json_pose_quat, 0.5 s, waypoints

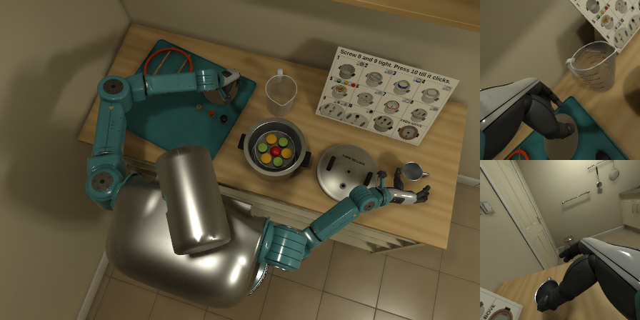R 422 -603 156, 84 -29 -45, -33 -94 0, 92, tips 15 -7 124, 21 101 125, 4 100 125. L 564 93 158, -3 -5 -100, -96 27 2, 26, tips 15 -18 124, 15 -76 126, 7 -43 74. Base. Camera -42 -202 1395, 27 14 -95, 32 -95 -5
{"right": {"position": [0.422, -0.603, 0.156], "rotation": [0.088, 0.839, -0.141, 0.517], "gripper": 0.092, "thumb": [0.015, -0.007, 0.124], "index": [0.021, 0.101, 0.125], "middle": [0.004, 0.100, 0.125]}, "left": {"position": [0.564, 0.093, 0.158], "rotation": [0.030, 0.604, -0.796, 0.011], "gripper": 0.026, "thumb": [0.015, -0.018, 0.124], "index": [0.015, -0.076, 0.126], "middle": [0.007, -0.043, 0.074]}, "base": [0.000, 0.000, 0.000]}

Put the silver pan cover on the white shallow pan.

{"right": {"rotation": [0.087, 0.839, -0.141, 0.518], "gripper": 0.093, "thumb": [0.015, -0.008, 0.124]}, "left": {"position": [0.632, 0.180, 0.095], "rotation": [0.001, 0.709, -0.706, 0.000], "gripper": 0.027}}
